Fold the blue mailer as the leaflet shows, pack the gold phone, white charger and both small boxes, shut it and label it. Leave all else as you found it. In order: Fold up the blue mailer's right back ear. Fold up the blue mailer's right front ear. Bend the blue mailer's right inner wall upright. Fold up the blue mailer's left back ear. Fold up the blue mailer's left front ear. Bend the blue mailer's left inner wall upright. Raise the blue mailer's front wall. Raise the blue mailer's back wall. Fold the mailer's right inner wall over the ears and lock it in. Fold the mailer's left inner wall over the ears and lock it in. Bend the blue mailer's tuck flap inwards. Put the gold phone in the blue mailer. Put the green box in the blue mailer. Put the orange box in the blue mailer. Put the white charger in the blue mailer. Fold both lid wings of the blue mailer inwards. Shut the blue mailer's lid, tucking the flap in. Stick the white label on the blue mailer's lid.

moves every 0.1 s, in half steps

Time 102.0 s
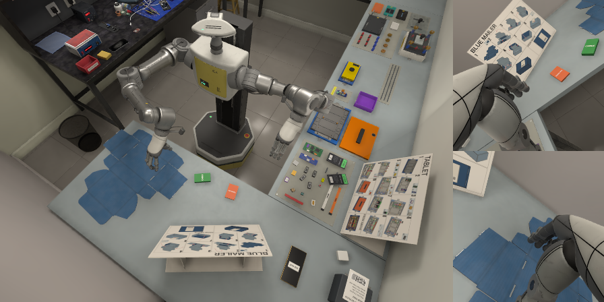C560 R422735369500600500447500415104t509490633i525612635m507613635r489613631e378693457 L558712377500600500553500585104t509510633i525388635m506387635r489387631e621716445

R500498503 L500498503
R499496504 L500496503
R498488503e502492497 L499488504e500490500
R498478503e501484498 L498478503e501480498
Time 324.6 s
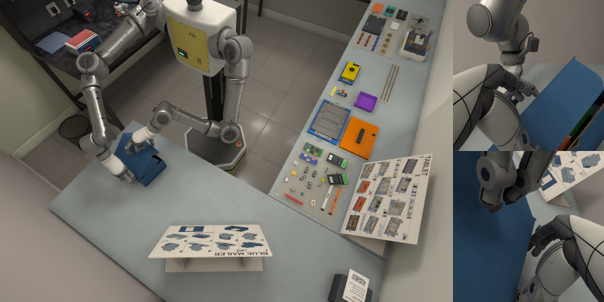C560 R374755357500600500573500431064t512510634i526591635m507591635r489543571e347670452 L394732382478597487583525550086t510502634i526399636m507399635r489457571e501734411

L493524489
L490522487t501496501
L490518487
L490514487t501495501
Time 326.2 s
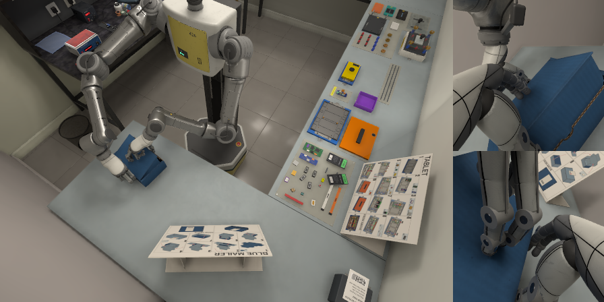C560 R374755357500600500573500431065t512510634i526592636m507591635r489543571e347670452 L392743379492600495585509553094t510503634i525394636m507392635r489457571e496732409

L502506507506492489500t499506499i501494499m500491499
L506508512505492491500t499505499i501495499m499498500
L506508515505492491500i501497498
L506514515506492492500t500502499
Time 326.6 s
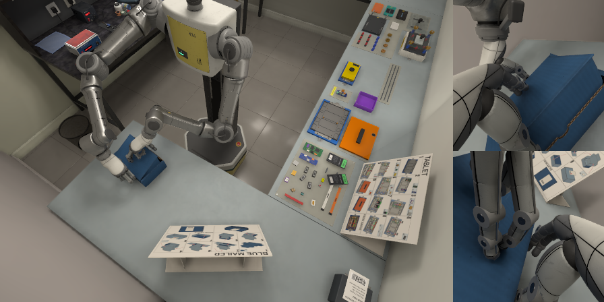C560 R374756357500600500573500431064t512510634i526591635m507591635r489543571e347670452 L393744381496600497582505557104t509509633i525385634m507384635r489457571e494732410

L506516512506494492500i501500500
L507516511503494492500t500501500i501501500m500505501
L507516511502496494500i501501500m500506501
L505516509m500508501
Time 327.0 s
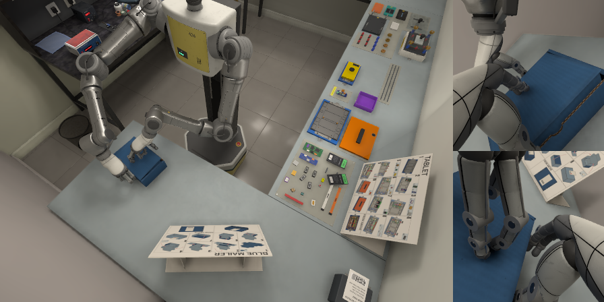C560 R374756357500600500573500431064t512510634i526591635m507591635r489543571e347670452 L394747383499600499579502561104t509510633i526388635m507384634r489457571e493733412

L505514507502498497500i501500500m500509502
L502510504
L502508504i500497499m500508502
L503506502i500498499
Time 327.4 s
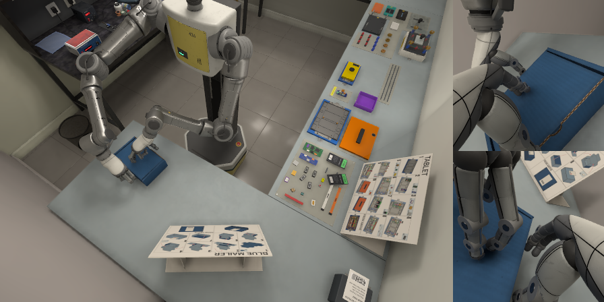C560 R374755357500600500573500431064t512510634i526591635m507591635r489543571e347670452 L394748383499600498579502561104t509510633i526389635m507385635r489457571e493734413

L503506502m500509501
Li500498499m500509502
Lm500510502
Ri500499500m500499500 L503504502t500497501i500497499m500509502
R492474497t501504500i500495500m500495500 L503484502t501493501i500500499m500508501
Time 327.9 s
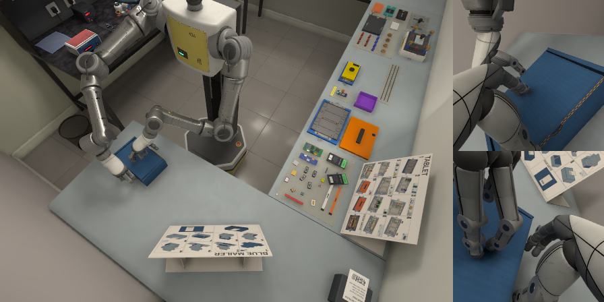C560 R374755357500600500573500431064t512510634i526590635m507590635r489543571e347670452 L394748383499600498579502561103t509509633i526392636m507386635r489457571e493734413

R483444489t501507500i500492500m500492500 L503460502505502497500t501491500i500504499m500511500
R487426490494500495500t502510500i500490500m500490500 L520436498504512498500t502490500i500506499m500509500
R504430501486500489500t502510500i500489500m500490500e471474521 L545430492501528498500t502491500i500506499m500509500e526474447
R535454507474502477500t502510500i500489500m500489500 L572434483501542498500t502490500i500506499m500510500
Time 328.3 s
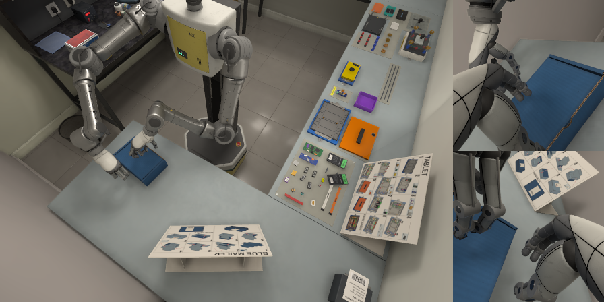C560 R373742355505600493573492432040t514521634i526577635m507578635r489543571e343664454 L399736382500600500586500551080t511496634i526399636m507400635r489457571e495731407

R562480508462502468500t501509500i500496500m500495500 L590442479501552498500t502489500i500508500m500511500
R570494511454506461500t501503500i500497500m500496500 L600450476503558500500t502489500i500510500m500511500
R557488512452512460500t501503500 L600452476503560500500t502490500i500510500m500511500
R538476517451520462500t500504499i500497500m500496499r500500499 L600450476503560500500t502490500i500511500m500510500
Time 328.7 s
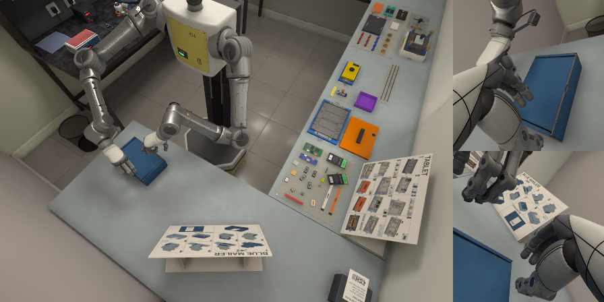C560 R386739355528589463562454436029t515528634i526573635m507572635r489543571e336676467 L419726377500600500599500513053t513483634i525412636m507415635r489457571e513724395

R524466521452528465500t500501500i500500501m500499500r500500501 L598450478504560498500t501492500i500511500m500505500
R502456530455534470500t500501500i500500501m500501500r500500501 L585458483504552498500t500498500i500505500m500505500e566450461
R486452535459540475500i500500499r500500501e476530573 L565466488503540500500t500498500i500505500m500504500
R467450545462546478500i500499499m500501500e473510567 L539480492501524498500t500497499m500503499
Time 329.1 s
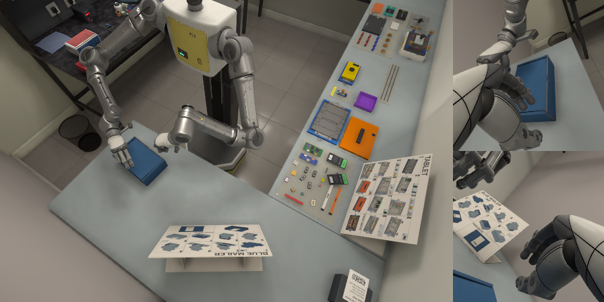C560 R385729359529567431535426443027t515529634i526572635m507573635r489543572e331685483 L434719373501600501598499480040t514477634i526421636m507421635r489457571e528714387

R452454554468550480500r500500499e476510570 L515490497t500501500i500501500m500501500
R439460564475552483500e479510572 Lt500501500i500501500
R433468572481554488500 Lt500491499i500506499m500505499r500500499
R431476578489552491500 Lt500501500i500501500m500501500r500500501
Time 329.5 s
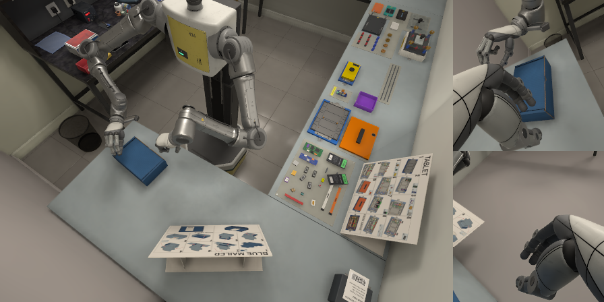C560 R372721372507552415506415448026t515529634i526572635m507573635r489543571e325685498 L435718373502600501598499478032t515473633i526425635m507424635r489457571e529713386

R432484581495548493500 Lt500501500r500500501
R435490583498546496500
R441494586502544497500
R445498589507542498500
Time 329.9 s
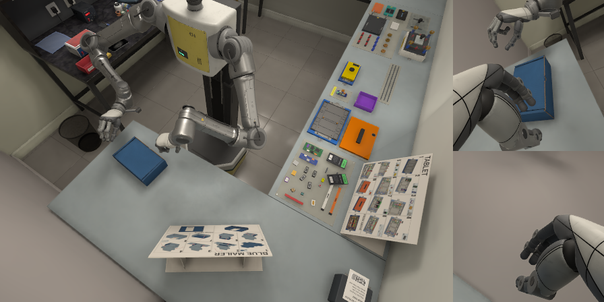C560 R358718389483552417488415449026t515529634i526572635m507573635r489543571e322685511 L435718373502600502598499478037t514476634i526423636m507423635r489457572e529713386

R448502589510540500500
R459504575510532500500
R472502552507522501500
R485502526503512500500
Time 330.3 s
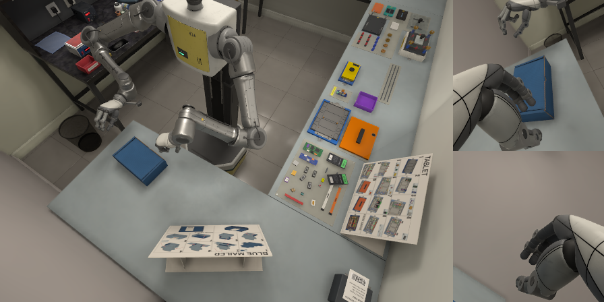C560 R350719402467557424477418448026t515529634i526572635m507573635r489543571e321683521 L435718373502600501598499478037t514476634i526423636m507423635r489457572e529713386

R494500511
hold
hold
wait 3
L503500502
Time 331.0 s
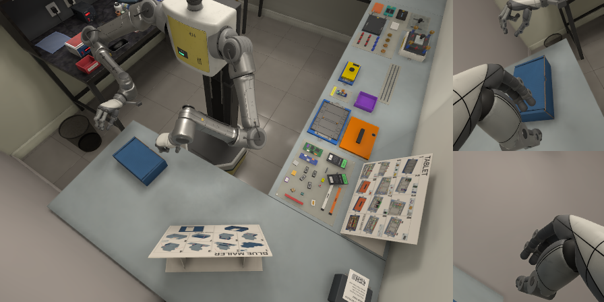C560 R349719403467557425477418448026t515529634i526572635m507573635r489543571e321683522 L435718373502600501598499478037t514476634i526423636m507423635r489457572e529713386

hold
hold
hold
B500501501
B502505507
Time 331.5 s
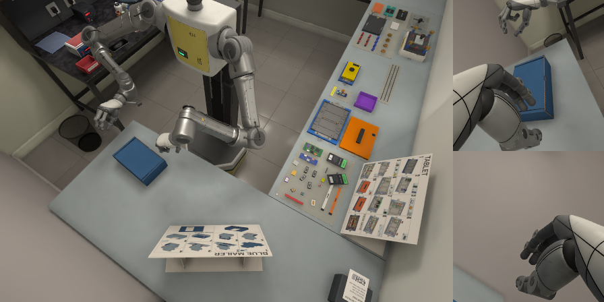C560 R350719402467557425477418448026t515529634i526572635m507573635r489543571e321683521 L436718373502600501598498479037t514476634i526423636m507423635r489457572e529713386

B505513516
B509521527
B512529536
B515537546
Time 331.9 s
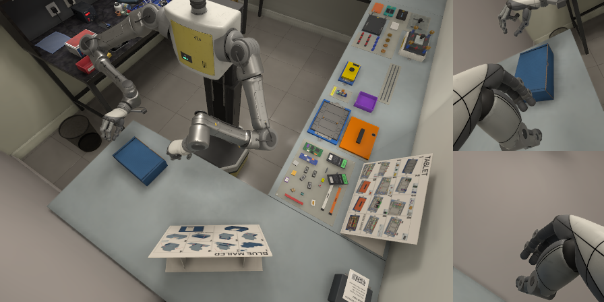C560 R361719388472557422480418447026t515529634i526572635m507573635r489543571e325683504 L449718364502600501599498485037t514476634i526423636m507423635r489457572e542713384

B517544554
B518549561
B520555568
B521560575
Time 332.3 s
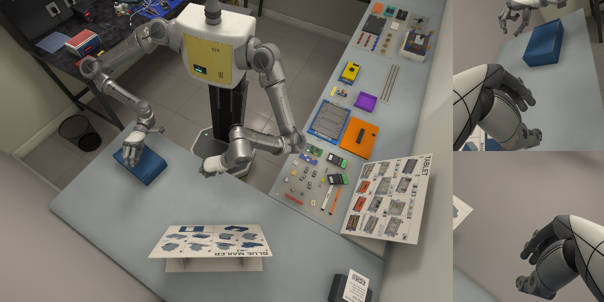C560 R401719350488557419491418444026t515529634i526572635m507573635r489543571e340683463 L491718343502600502600498505037t514476634i526423636m507423635r489457572e574713381

R504498501 B523564580
B523567583
B524570586
B524570587
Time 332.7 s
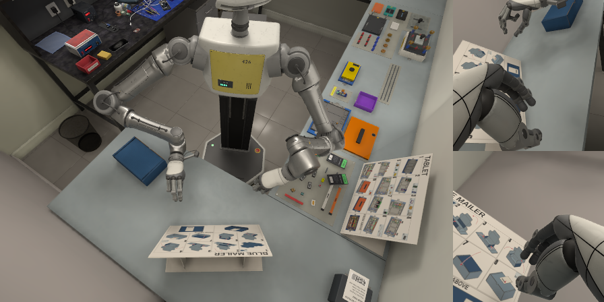C560 R458720314507557418504418443026t515529634i526572635m507573635r489543571e371683411 L548719330501600502596498528037t514476634i526423636m507423635r489457572e618713386

B524570587
B524568585
B523566582
B523564580
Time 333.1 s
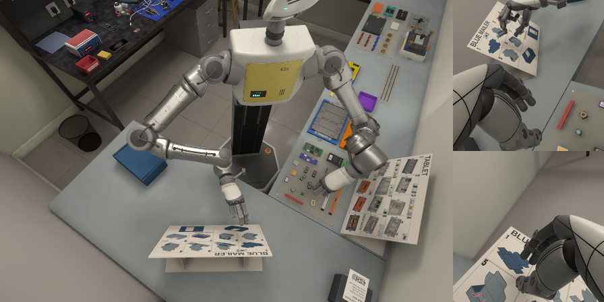C560 R523719294526557422518418446026t515529634i526572635m507573635r489543571e415683367 L606719330500600502586499550037t514476634i526423636m507423635r489457572e661713401

B522561575
B520556569
B518549561
B516543554
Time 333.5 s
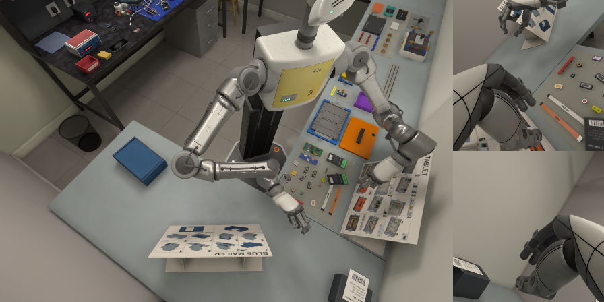C560 R572719289539557428527418450026t515529634i526572635m507573635r489543571e460683339 L648719339499600502577499564037t514476634i526423636m507423635r489457572e694713422

B514536545
B511529536
R494498501500500500500 B508521527
B505513517
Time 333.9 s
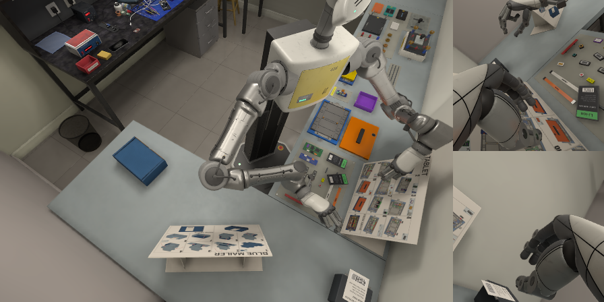C560 R604719291547557433533418453026t515529634i526572635m507573635r489543571e485683328 L674719349499600502569499573037t514476634i526423636m507423635r489457572e709713436

hold
hold
hold
hold
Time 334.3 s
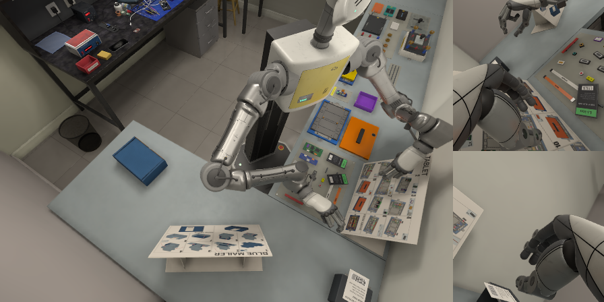C560 R605719291547557433533418453026t515529634i526572635m507573635r489543571e488683327 L674718350500600502568499573037t514476634i526423636m507423635r489457572e711713437

hold
R506500499
R515510487500506500500
R526522470500512500500
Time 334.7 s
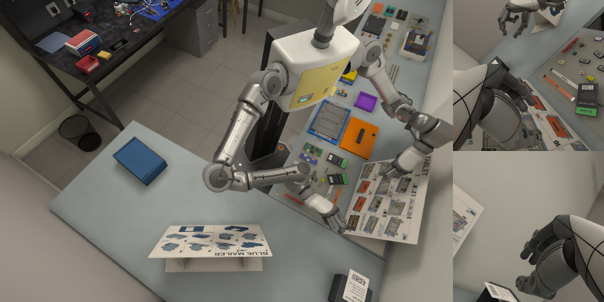C560 R607721289546557432532418453026t515529634i526572635m507573635r489543571e490684327 L674718350500600502568499573037t514476634i526423636m507423635r489457572e711713437

R542534456500516500500
R550542445500518500500
R556546442500520500500
R556546442500522500500
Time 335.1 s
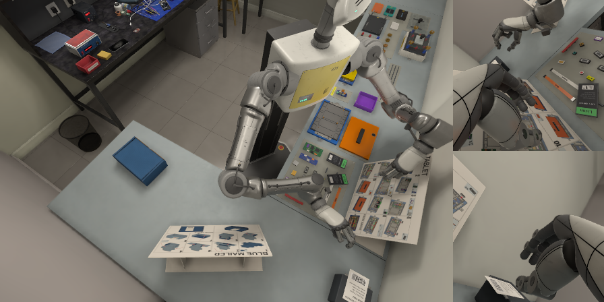C560 R617730277537557426525418449026t515529634i526572635m507573635r489543571e504694325 L674719350500600502568498573037t514476634i526423636m507423635r489457572e711713437

R556544442500522500500
R554544441500520500500
R550544443500518500500e596528501
R546544445502516501500
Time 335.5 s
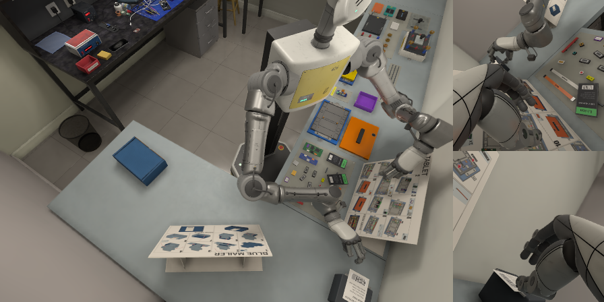C560 R627739264526557422518418446026t515529634i526572635m507573635r489543571e523702325 L674719350500600502568498573037t514476634i526423636m507423635r489457572e711713437

R534538450500512500500
R522532456500506500500
R511526463
R507522468
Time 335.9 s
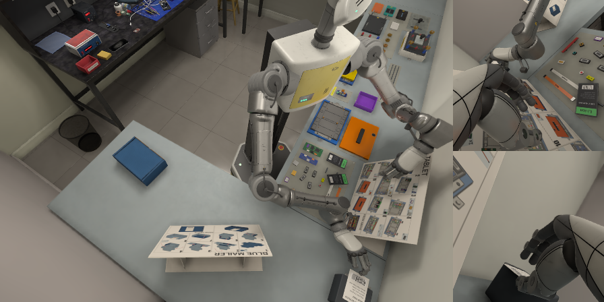C560 R632746255523557421516418445026t515529634i526572635m507573635r489543571e534704326 L674719350500600502568499573037t514476634i526423636m507423635r489457572e711713437

R507520472500500500500
R504516475
R503510487
hold
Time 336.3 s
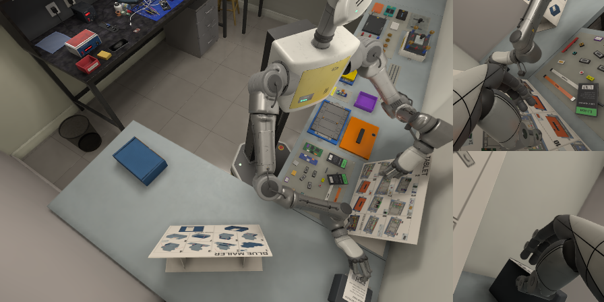C560 R633749251523557421516418445026t515529634i526572635m507573635r489543571e538705327 L675719350500600502568499573037t514476634i526423636m507423635r489457572e711713437

R499498502
hold
Rt500501500i500499500m500499500
Rt501505500i500496500m500495500
hold
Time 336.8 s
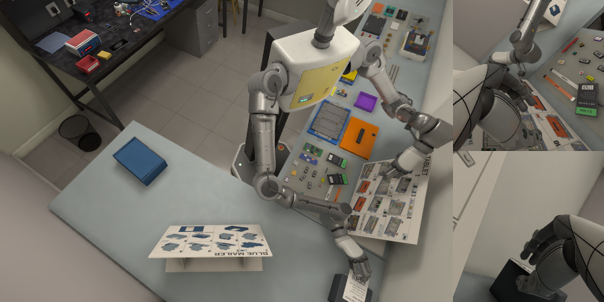C560 R633749251523557421516418445023t515531634i526570635m507571635r489543571e539705327 L674719350500600502568499573037t514476634i526423636m507423635r489457572e711713437

Rt501504500i500496500m500495500
Rt501504500i500496500m500495500
Ri500496500m500495500
Rt501503500i500496500m500495500
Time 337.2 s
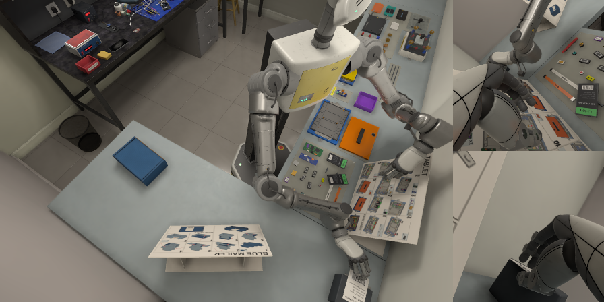C560 R633749251523557421516418445012t516536634i526565635m507564635r489543571e539705327 L674719350500600502568499573037t514476634i526423636m507423635r489457572e711713437

Rt501504500i500496500m500495500
Ri500496500m500495500
Rt501504500i500495500m500495500
Rt501504500i500495500m500495500
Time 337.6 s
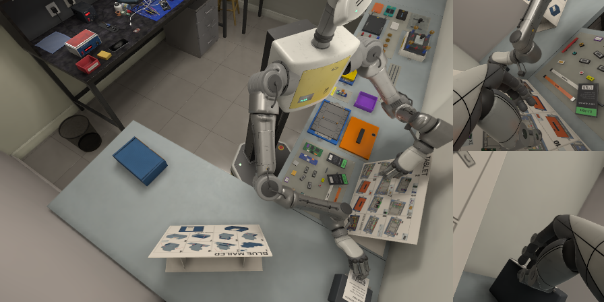C560 R633749251523557421516418445004t517540634i526560635m507559636r489543571e539705327 L674719350500600502568499573037t514476634i526423636m507423635r489457572e711713437

Rt500502500i500495500m500500499
Rt501506498i499498499m500496498
Rt502518493i498494497m499491495r500500498
R497498500t503528487i497489494m499486493r500500497
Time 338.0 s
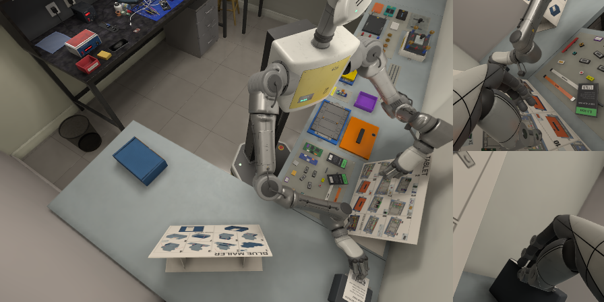C560 R633749251523557421516418445000t517541634i525556635m507558635r489543571e539705327 L674719350500600502568499573037t514476634i526423636m507423635r489457572e711713437

Rt503530486i497488494m499484491r500500497
Rt503529486i497489495r500500497
Rt503528487r500500497
R497504500t503528487i497488495m504486493r500500497
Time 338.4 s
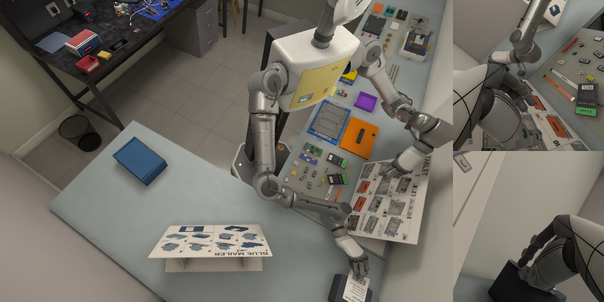C560 R633748251523556421516417446000t517543633i525556634m501557635r489543566e538705327 L674718350500600502568499573037t514476634i526423636m507423635r489457572e711713437

R498494503t503528487r500501497
R498482506t503528487r500501497
R503468512t503527487i498487494r500501497
R507456521t503526487i498486493m504489494e495480486
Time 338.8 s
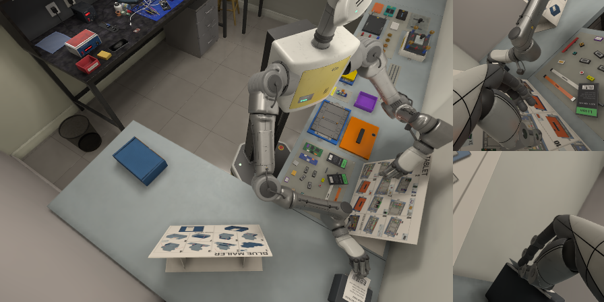C560 R633746251523557421516418446000t518545633i524557635m502554634r489544563e537704326 L675719350500600502568499573037t514476634i526423636m507423635r489457572e711713437

R511444529t502524488r500501498
R512438530t501515493i497491496m502494496
R515428532t499505498i497494498m499497498r500501498
R512420540500496497500t500507498i496492498m499500501r500502499
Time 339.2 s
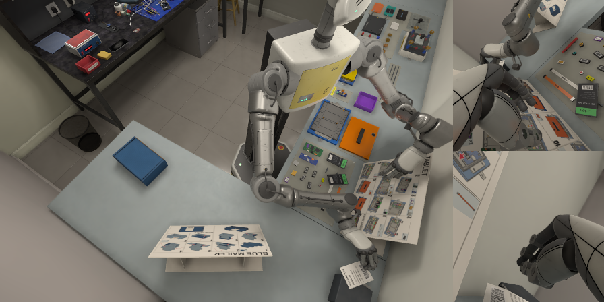C560 R636733257523557421516418445000t519551631i527558635m506548631r489546560e535699323 L675719350500600502568499573037t514476634i526423636m507423635r489457572e711713438

R496432560499486489500t500511496i497490496m500498500r500501500
R484458566498480483500t501515493i497488495m500496498e446494498
R484484540t501519491i496485494m499495497
Rt502521489i495484493m499494496
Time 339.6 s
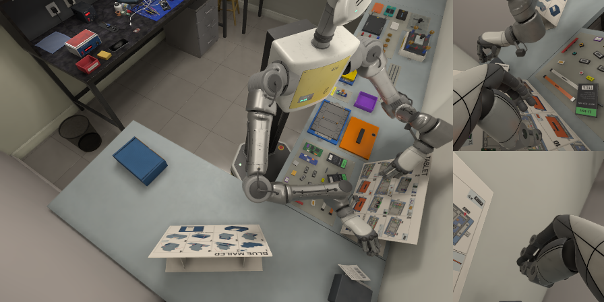C560 R635724268535554424515416447000t519551631i527558636m506547631r489547560e527697322 L674718350500600502568499573037t514476634i526423636m507423635r489457572e711713438

Rt502521489
Rt501515493i496485494m501499500r499501498
Rt501506496i499490496m501503502
Rt500498500i500494498m501507504r500501498
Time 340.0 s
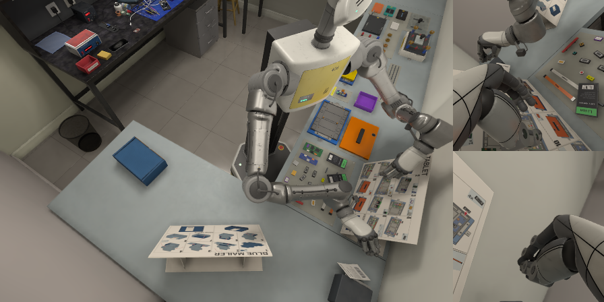C560 R636724268535554424515416447000t519552631i526559636m506544630r488547559e527698322 L675719350500600502568499573037t514476634i526423636m507423635r489457572e711713437

Rt499493501i500497499m500508504r501500500
Ri499498500r500499503
Rm500507504r500498504
Rr500498504
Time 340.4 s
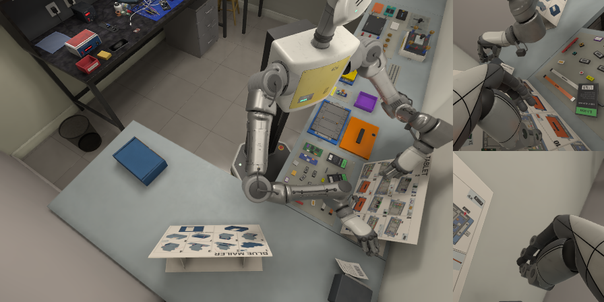C560 R635724268535554424515416447000t518549631i527558636m506547631r489546561e527698322 L674719350500600502568499573037t514476634i526423636m507423635r489457572e711713437

Rr500499503
Rm500506503r500499502
Rr500500502
Rt499496501r500500501
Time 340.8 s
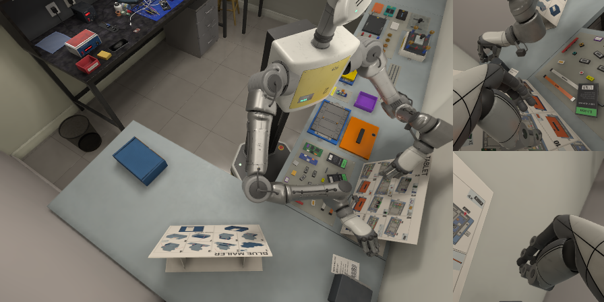C560 R635724268535554424515416447000t518548631i526558636m506549632r489545564e527698322 L674719350500600502568499573037t514476634i526423636m507423635r489457572e711713437

R496496499495490496500t498490502i500505501m500512504r500500502
R491494498492480491500t496474503i501520502m501524505r500499504
R487494497490470490500t494464502i502530501m500533503r500499505
R485494496490466490500t495470500i501530500m500530500r500499505
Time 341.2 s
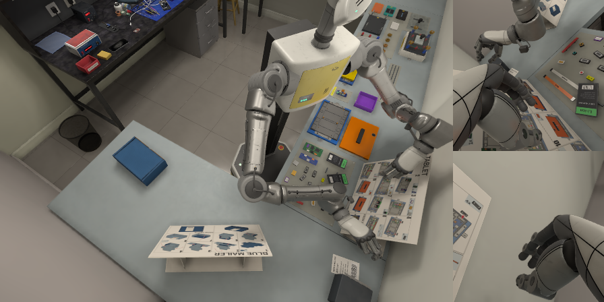C560 R635723268546549426517413453033t514525634i527576638m506572637r489544569e521696322 L675719350500600502568499573037t514476634i526423636m507423635r489457572e711713437

R485494493489462494500t497483499i499517498m500520499
R488494493490460497500t499494499i498506498
R488492493492458501500t500499500m501503499
R488492493495456506500
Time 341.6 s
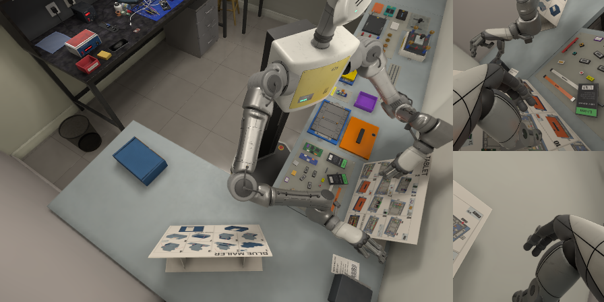C560 R634722267566544438527410465068t512508633i526592636m506592636r489543571e512692322 L674719350500600502568499573037t514476634i526423636m507423635r489457572e711713437

R487494490497456513500
R490496490498458519500t500501500
R490498490500460526500
R493498489502462530500e495456483
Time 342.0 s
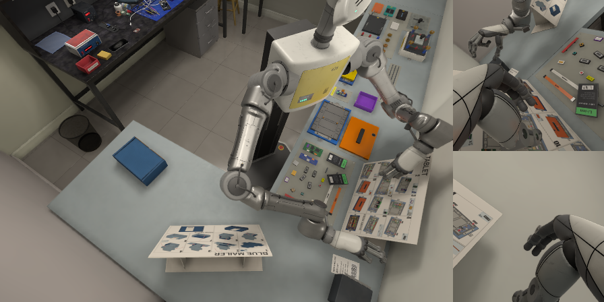C560 R632722265575552459547415477067t512509633i526592636m507592635r489543572e506684319 L674719350500600502568499573037t514476634i526423636m507423635r489457572e711713437

R495504491506466535500e504458482
R499508492509470537500e514466483
R500510490512476543500e527450475
R502516491514482544500
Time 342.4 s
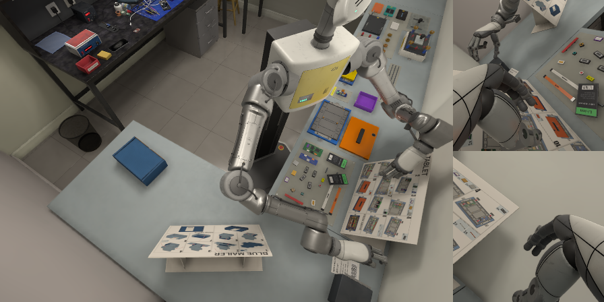C560 R631725263565573479572432485067t512509633i526592636m507592635r489543572e508675315 L674719350500600502568498573037t514476634i526423636m507423635r489457572e711713437

R503516492514488547500
R502518494514494547500
R504520495515500545500
R502522494515506545500
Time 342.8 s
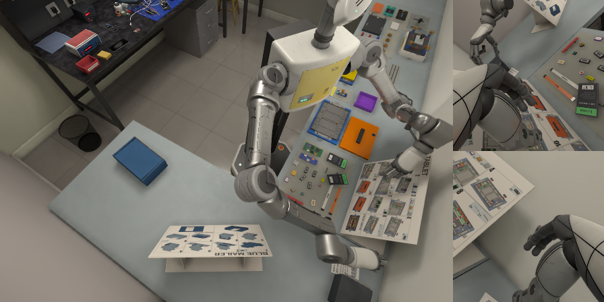C560 R631731262540591490590459484067t512509633i526592636m507592635r489543572e523650308 L674719350500600502568498573037t514476634i526423636m507423635r489457572e711713438

R504522495514510544500
R502524497512514543500
R502522497510516539500
R501520496508518535500
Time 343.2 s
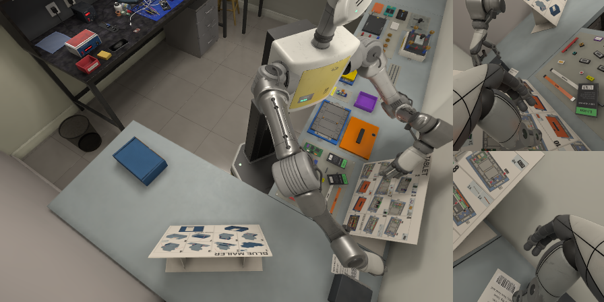C560 R631736260512599497596488473067t512509633i526592636m507592635r489543572e548632309 L674719350500600502568498573037t514476634i526423636m507423635r489457572e711713437

R500530497507512523500e591494520
R499544502
R495564503500502503500
R496568502
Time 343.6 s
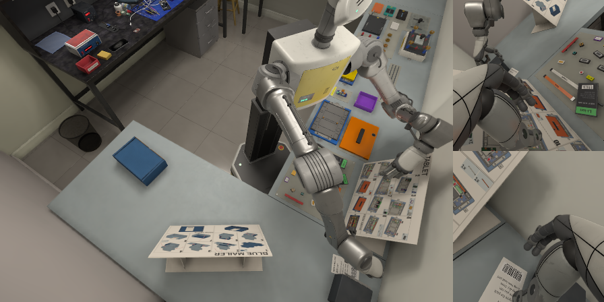C560 R631744259501600500595499468067t512509633i526592636m507592635r489543572e559634311 L675719350500600502568499573037t514476634i526423636m507423635r489457572e711713438

R495568503
R498558503
R498536503
R498514503
